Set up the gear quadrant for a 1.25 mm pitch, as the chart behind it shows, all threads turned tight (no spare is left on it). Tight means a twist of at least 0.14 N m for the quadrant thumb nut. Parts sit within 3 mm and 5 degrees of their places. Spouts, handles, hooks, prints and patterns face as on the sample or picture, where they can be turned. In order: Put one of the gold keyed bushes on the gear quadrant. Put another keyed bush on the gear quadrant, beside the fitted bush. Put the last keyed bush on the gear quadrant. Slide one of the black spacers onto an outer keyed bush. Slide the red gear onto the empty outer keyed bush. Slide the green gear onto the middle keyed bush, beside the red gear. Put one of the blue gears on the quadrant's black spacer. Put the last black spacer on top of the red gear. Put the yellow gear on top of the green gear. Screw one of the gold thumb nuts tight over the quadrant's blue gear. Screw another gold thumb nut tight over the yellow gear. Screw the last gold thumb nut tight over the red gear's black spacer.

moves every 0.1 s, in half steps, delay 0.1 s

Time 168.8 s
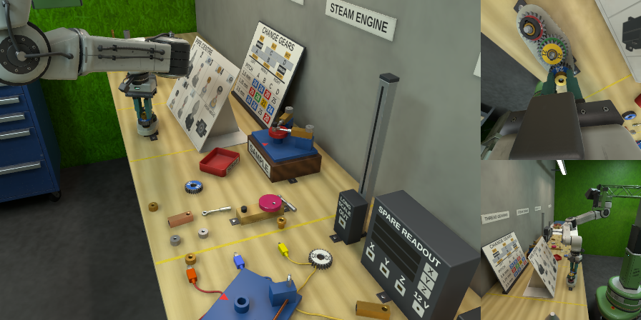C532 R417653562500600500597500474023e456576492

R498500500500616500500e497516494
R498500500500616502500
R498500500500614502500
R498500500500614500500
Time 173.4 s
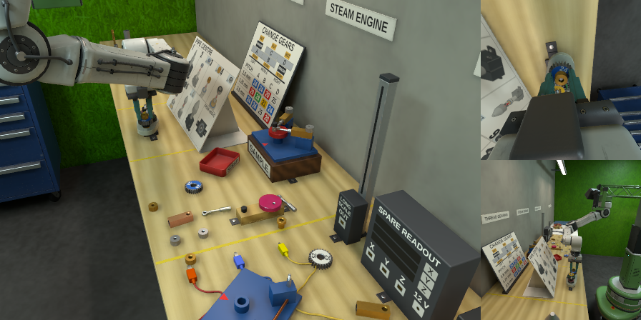C532 R416653562500600500417500444030e454585489

R500498500500386500500
R498500500500384500500
R500500500500384500500
R500500500500386500500e502490502
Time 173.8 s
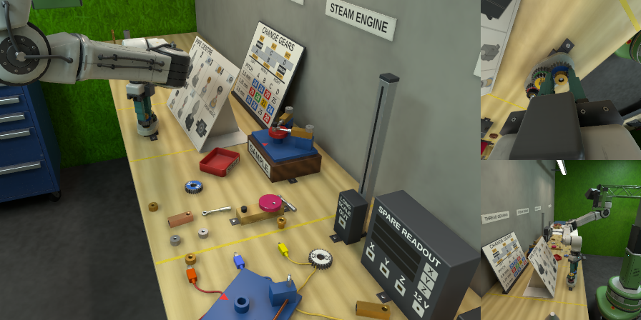C532 R416653562500600500487500401030e455581491

R500500498500386500500
R500498500500386500500
R500498500500386500500
R498500500500394500500
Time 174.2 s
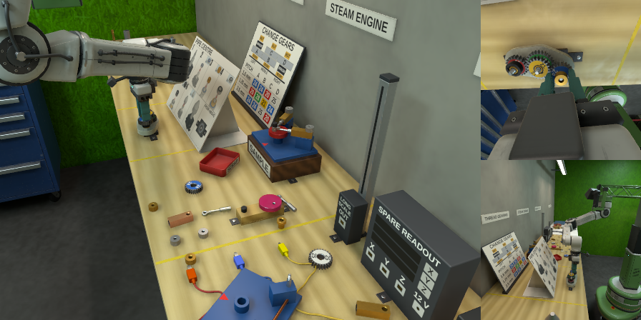C532 R417653562500600500557500418030e456579491

R500500500500432500500
R500498500500474500500
hold
R500500500500500500482
